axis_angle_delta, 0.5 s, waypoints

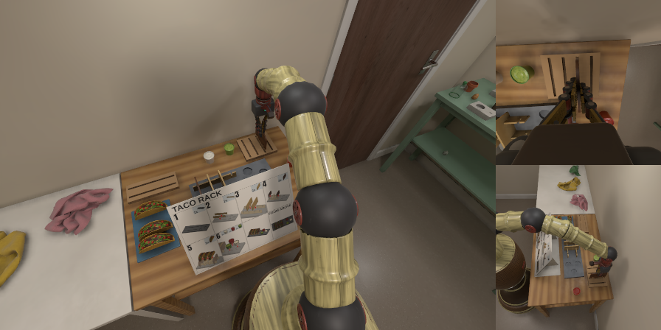R 789 -92 109, 0 0 -100, 13 -99 0, 5. Base. Camera 54 171 888, 57 -15 -80, -26 -97 0

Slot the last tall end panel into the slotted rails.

position: 0.0 -0.1 2.0; gripper: 0.0
base: 0.0 0.0 0.0
